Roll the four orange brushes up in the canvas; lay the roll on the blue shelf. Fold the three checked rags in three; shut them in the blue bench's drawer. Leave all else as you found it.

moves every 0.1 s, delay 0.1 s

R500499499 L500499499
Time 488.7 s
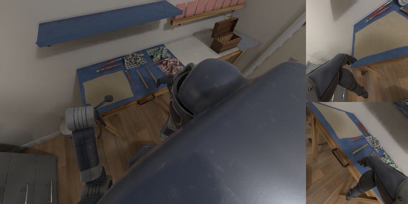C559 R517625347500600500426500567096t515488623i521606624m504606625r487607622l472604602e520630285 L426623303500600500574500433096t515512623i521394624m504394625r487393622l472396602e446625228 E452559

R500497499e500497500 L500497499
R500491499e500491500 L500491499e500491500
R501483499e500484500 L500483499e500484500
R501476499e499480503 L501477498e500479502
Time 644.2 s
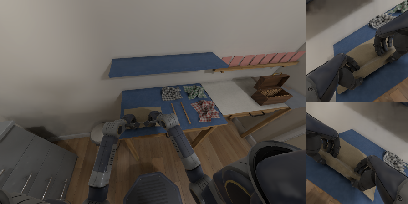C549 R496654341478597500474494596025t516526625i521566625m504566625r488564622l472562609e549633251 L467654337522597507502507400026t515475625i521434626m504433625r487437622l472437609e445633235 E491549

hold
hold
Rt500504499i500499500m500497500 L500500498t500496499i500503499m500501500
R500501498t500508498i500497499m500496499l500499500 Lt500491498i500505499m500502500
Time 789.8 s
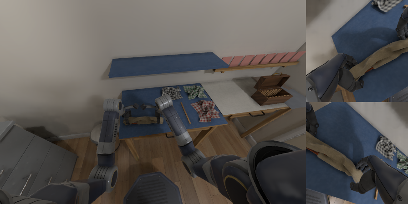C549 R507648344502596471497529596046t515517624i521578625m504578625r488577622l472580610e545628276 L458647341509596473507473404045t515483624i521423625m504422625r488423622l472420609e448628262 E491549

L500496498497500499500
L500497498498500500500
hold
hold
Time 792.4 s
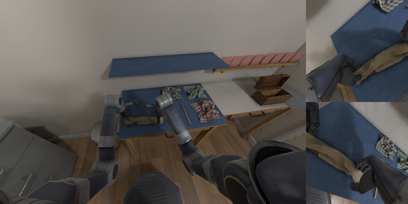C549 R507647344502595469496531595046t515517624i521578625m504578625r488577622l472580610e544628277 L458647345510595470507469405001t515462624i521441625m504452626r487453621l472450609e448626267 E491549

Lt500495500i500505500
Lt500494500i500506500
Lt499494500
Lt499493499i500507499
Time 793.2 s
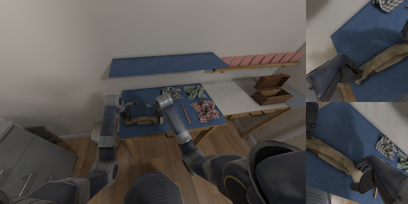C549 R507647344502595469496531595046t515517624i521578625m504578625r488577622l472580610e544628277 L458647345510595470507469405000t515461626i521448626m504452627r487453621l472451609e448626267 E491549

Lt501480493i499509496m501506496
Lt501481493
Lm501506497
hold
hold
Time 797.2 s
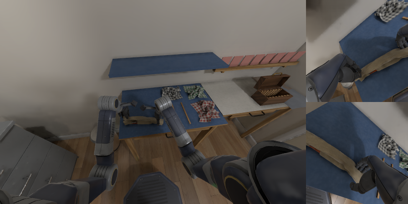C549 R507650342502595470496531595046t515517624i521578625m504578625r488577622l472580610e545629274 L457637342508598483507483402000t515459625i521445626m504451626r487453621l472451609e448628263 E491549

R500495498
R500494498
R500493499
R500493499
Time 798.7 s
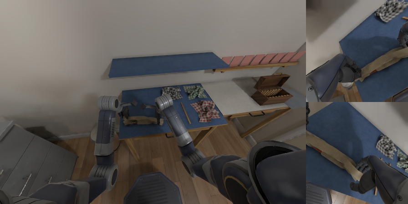C549 R507646342502595469497531595046t515517624i521578625m504578625r488577622l472580610e544628276 L457637342508598483507483402000t515459625i521445626m504451626r487453621l472451609e448628263 E491549

R496499509
R494500512
R494500512500499501500
R494500509499498502500
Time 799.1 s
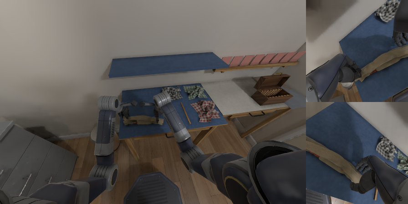C549 R505647346501595469496531595046t515517624i521578625m504578625r488577622l472580610e543627280 L457637342508598483507483402000t515459625i521445626m504451626r487453621l472451609e448628263 E491549

R495500505499498503500
R494501501499497505500
R494502500499496505500
R495502500498496505500
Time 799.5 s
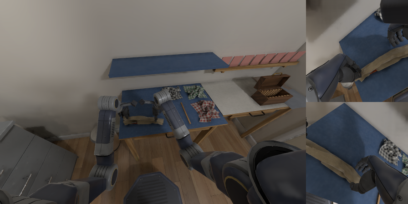C549 R502647348497594467489533594046t515517624i521578625m504578625r488577622l472580610e543626281 L457637342508598483507483402000t515459625i521445626m504451626r487453621l472451609e448628263 E491549

R495501500498497506500
R494501500499497505500
R496501499499497503500
R498501499499498502500
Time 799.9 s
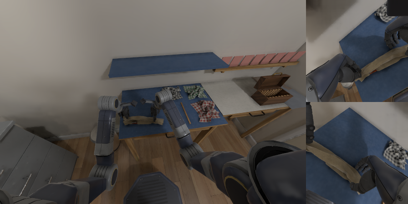C549 R499648348492593464482534592046t515517624i521578625m504578625r488577622l472580610e543626282 L457637342508598483507483402000t515459625i521445626m504451626r487453621l472451609e448628263 E491549

hold
hold
R500499499
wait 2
L501499497501500501500
L501499495503500501500
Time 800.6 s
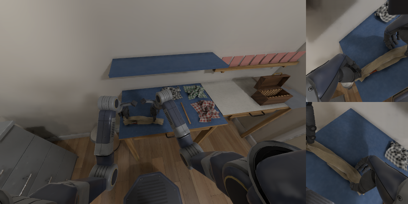C549 R499648348492593464481534592046t515517624i521578625m504578625r488577622l472580610e543626282 L457637342508598483507483402000t515459625i521445626m504451626r487453621l472451609e448628262 E491549

L500499492505500500500
L500499489506500500500
L500500488507500500500
L500500488507500500500
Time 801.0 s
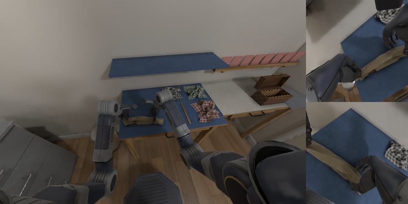C549 R499648348492593464481534592046t515517624i521578625m504578625r488577622l472580610e543626282 L457637339508599490507489401000t515459625i521445626m504451626r487453621l472451609e447630257 E491549

L500502488507500500500
L501504489507500500500
L501505490507500500500
L500505490507500501500
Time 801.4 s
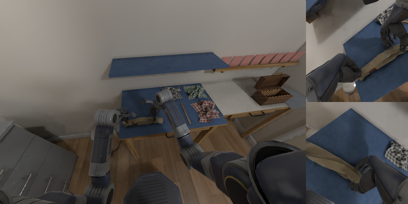C549 R499648348492593464481534592046t515517624i521578625m504578625r488577622l472580610e543626282 L457638335508600502507502400000t515458625i521445627m504451626r487453621l472451609e446632243 E491549

L500506490507500501500
L501506491507500500500
L500504493505500500500
L500502495503500500500
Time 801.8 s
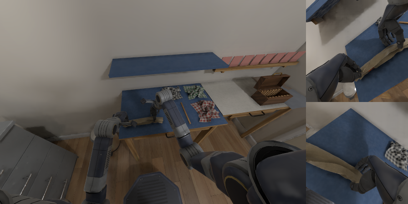C549 R499648348492593464481534592046t515517624i521578625m504578625r488577622l472580610e543626282 L457641331507599513507512401000t515458625i521445627m504452626r487453621l472451609e444633232 E491549

hold
hold
hold
hold
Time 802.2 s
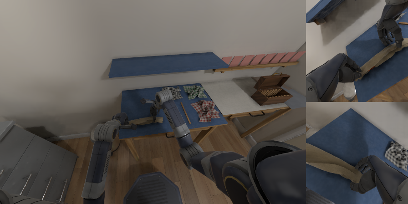C549 R499648348492593464481534592046t515517624i521578625m504578625r488577622l472580610e543626282 L457641331507599514507514401000t515458625i522445627m504452626r487453621l472451609e444633231 E491549

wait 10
R498499499500500501500t500499500r500501500l500501500
R496499499
R494498499499501502500r500501500
R492497499498501502500
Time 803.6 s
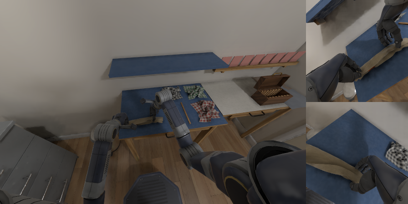C549 R498648348491593463481534592047t515516624i521578625m504578625r488578622l472581610e543626282 L457641331507599514507514401000t515458625i522445627m504452626r487453621l472451609e444633231 E491549

R489496499497501503500
R486496498497502504500
R485496498498502504500
R486496498498502503500
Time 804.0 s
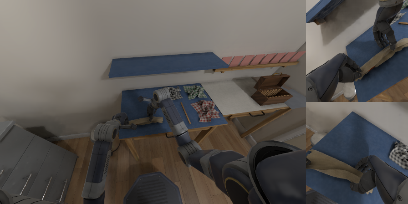C549 R491646348484590460481538591047t515516624i521578625m504578625r488578622l472581610e540625284 L457641331507599514507514401000t515458625i522445627m504452626r487453621l472451609e444633231 E491549

R486497497498501503500
R486498496499501503500
R486498496499502503500
R485498495499501503500
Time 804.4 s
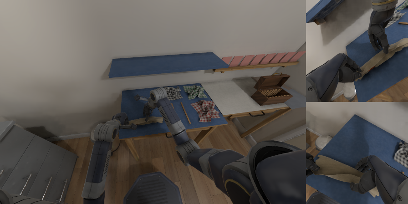C549 R484645347479588458482539590047t515516624i521578625m504578625r488578622l472581610e538624285 L457641331507599514507514401000t515458625i522445627m504452626r487453621l472451609e444633231 E491549

R486499494499501503500
R488500493500501503500
R491500490
R495499488500501501500
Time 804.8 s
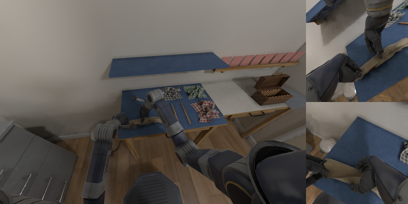C549 R479645344476587457481539590047t515516624i521578625m504578625r488578622l472581610e537624284 L457641331507599514507514401000t515458625i522445627m504452626r487453621l472451609e444633231 E491549

R499499486
R502499485
R504499486
R505500489
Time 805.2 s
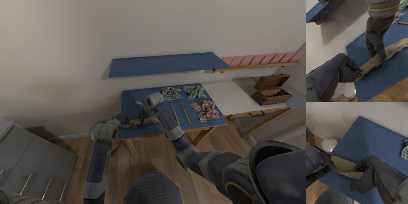C549 R479645338475587458482539590047t515516624i521578625m504578625r488578622l472581610e538627280 L457641331507599514507514401000t515458625i522445627m504452626r487453621l472451609e444633231 E491549

R504500493
R502500495
hold
hold
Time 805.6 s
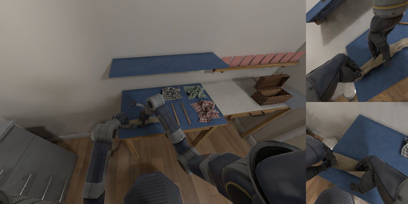C549 R480645336475587458482539590047t515516624i521578625m504578625r488578622l472581610e539627278 L457641331507599514507514401000t515458625i522445627m504452626r487453621l472451609e444633231 E491549

hold
R501499498
R502499497
R504500496
R506500495
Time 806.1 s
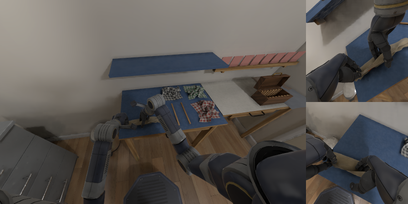C549 R480645335475587458482539590047t515516624i521578625m504578625r488578622l472581610e539627277 L457641331507599514507514401000t515458625i522445627m504452626r487453621l472451609e444633231 E491549

R508500494
R510500495500499499500
R512500498
R513501499500499498500
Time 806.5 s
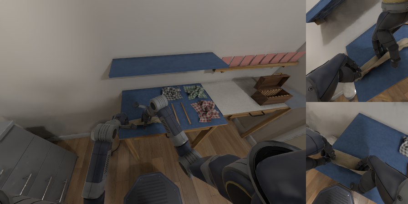C549 R485645333476587457481539590047t515516624i521578625m504578625r488578622l472581610e541629275 L457641331507599514507514401000t515458625i522445627m504452626r487453621l472451609e444633231 E491549

R513501500
R512500500501499498500
R513500500
R513500500500499498500
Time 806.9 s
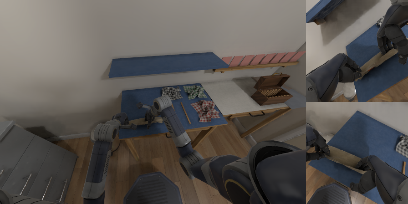C549 R491646334479588458481539590047t515516624i521578625m504578625r488578622l472581610e542629274 L457641331507599514507514401000t515458625i522445627m504452626r487453621l472451609e444633231 E491549

R512500500500499498500
R512500501501499498500
R513501501501499498500
R512501501500499497500
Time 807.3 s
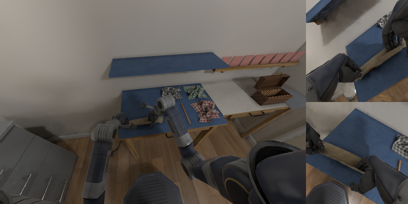C549 R497646334482589458481539590047t515516624i521578625m504578625r488578622l472581610e544629273 L457641331507599514507514401000t515458625i522445627m504452626r487453621l472451609e444633231 E491549

R512500502500499497500
R512500502501499497500
R512501501501499498500
R512501501501499498500
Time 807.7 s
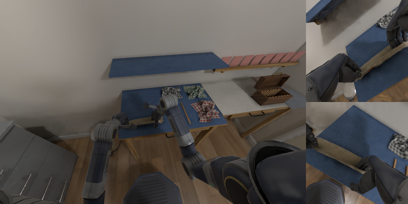C549 R502647335487590458481539590047t515516624i521578625m504578625r488579622l472581610e544629273 L457641331507599514507514401000t515458625i522445627m504452626r487453621l472451609e444633231 E491549

R510500501501499497500
R508500501
R506500501
R503500500500500499500
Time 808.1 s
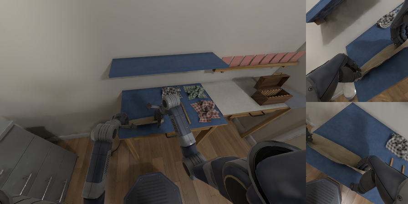C549 R506647336489591459481539590047t515516624i521578625m504578625r488579622l472581610e545630273 L457641331507599514507514401000t515458625i522445627m504452626r487453621l472451609e444633231 E491549

hold
R500499499
hold
hold
hold
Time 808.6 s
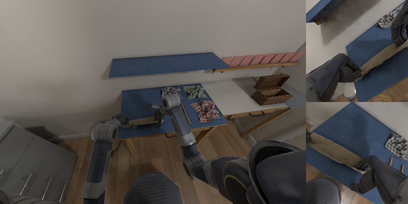C549 R506647336490591459482539590047t515516624i521578625m504578625r488579622l472581610e545629273 L457641331507599514507514401000t515458625i522445627m504452626r487453621l472451609e444633231 E491549

hold
R500500500501499500500t500505500i500495500m500496500r500495500l500497500
R500500500502499500500
R500501500503500499500t500505500m500496500r500495500l500497500
R500500501503500499500t500504500i500496500m500496500r500495500l500497500
R499500502502500500500t500504500i500496500m500496500r500495500l500497500
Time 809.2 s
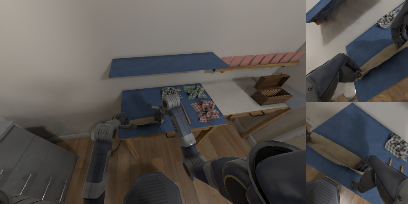C549 R506648337491592462481536591038t515521624i521573625m504574625r488573622l472578610e545630272 L457641331507599514507514401000t515458625i522445627m504452626r487453621l472451609e444633231 E491549

R500501502502500500500t500504500m500496500r500495500l500496500
R500501502503500500500t500504500i500496500m500496500r500495500l500496500
R500500501503500500500t500504500m500496500r500495500l500496500
R499500501502499499500t500504500i500496500m500496500r500495500l500495500
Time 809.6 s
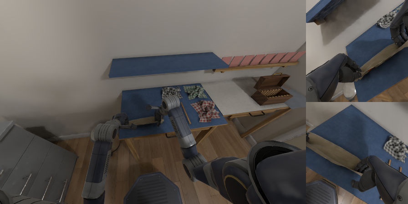C549 R506648338491593465481533592029t515525624i521569625m504569625r488567622l472573610e545630271 L457641331507599514507514401000t515458625i522445627m504452626r487453621l472451609e444633231 E491549

R499500502502499499500t500505500i500496500m500496500r500495500l500495500
R500500502503500500500t500505500m500496500r500495500l500494500
R500500502503500500500t500504500i500496500m500496500r500495500l501494500
R500500502502500499500t500505500i500496500m500496500r500495500l501494500
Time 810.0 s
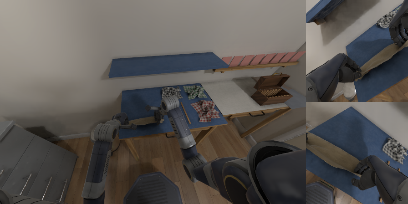C549 R506648339492595468481530594017t515531625i521564625m504563625r488560622l472566610e546630271 L457641331507599514507514401000t515458625i522445627m504452626r487453621l472451609e444633231 E491549

R499500502502500499500t500505500i500496500m500496500r500495500l500494500
R499500502503500500500t500505500i500496500m500496500r500495500l500494500
R500499501503500500500t500505500i500496500m500496500r500495500l500494500
R500499501t500505500i500496500m500496500r500495500l500494500
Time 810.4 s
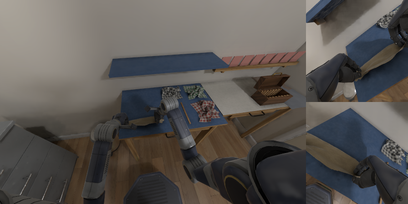C549 R505649341493596472481526595007t515537625i521559625m504558625r488554622l472558610e546630270 L457641331507599514507514401000t515458625i522445627m504452626r487453621l472451609e444633231 E491549

Rt500505500i500496500m500496500r500495500l500494499
R500500500t500506500i500496500m500496500r500495500l500494499
Rt500506500i500495500m500495500
Rt500506499i500494500m500495500
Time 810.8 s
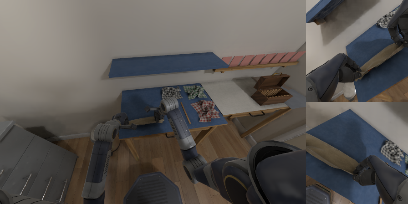C549 R505649341493596473481526595000t515541625i521555626m504554625r488548622l472551609e546630270 L457641331507599514507514401000t515458625i522445627m504452626r487453621l472451609e444633231 E491549

Ri500493499m500494500
Rm500498499
Rt500513496i499494497m500498498
Rt501519494i499492496m500497497
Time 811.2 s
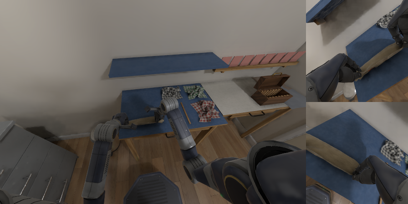C549 R505649341493596473481526595000t515540626i521553626m504551626r488547622l472550609e546630270 L457641331507599514507514401000t516458625i522445627m504452626r487453621l472451609e444633231 E491549

Rt501522493i499489496m500495498
Ri499488496
hold
hold
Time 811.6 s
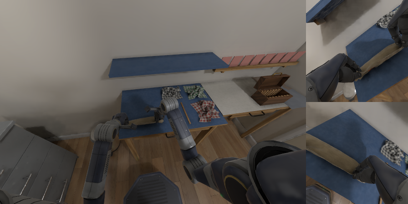C549 R505649341493596473481526595000t516544626i521555627m503551626r488547622l472550609e546630270 L457641331507599514507514401000t516458625i522445627m504452626r487453621l472451609e444633231 E491549

hold
R500497500501499500500
R500495501502499500500
R500491501504500500500
R500488502506499500500
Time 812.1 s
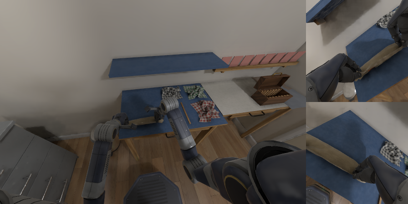C549 R505647342494597475480524595000t516544626i521555627m503551626r488547622l472550609e546630270 L457641331507599514507514401000t516458625i522445627m504452626r487453621l472451609e444633231 E491549

R499487503507499500500
R499486502507499501500
R500488499507499501500
R502492496507500501500
